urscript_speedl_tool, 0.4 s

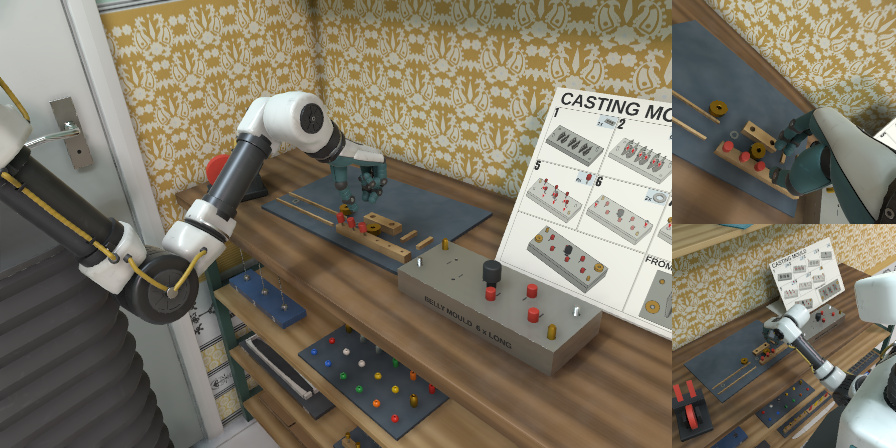R 1 424 849, 9 100 2, 74 -8 67, 22, tips 15 28 125, 23 65 125, 6 65 125, -10 40 66, -21 39 60. Base. Camera 522, -5 48 87, 99 10 0

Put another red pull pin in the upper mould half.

speedl(in_tool([0.004, -0.002, 0.028, -0.02, -0.02, 0.00]), a=5)
rq_move(197)
set_thumb([0.000, 0.000, 0.000])
set_index([0.000, 0.000, 0.000])
set_middle([0.000, 0.000, 0.000])
set_ring([0.000, 0.000, 0.000])
set_little([0.000, 0.000, 0.000])
set_base([0.000, 0.000, 0.000])
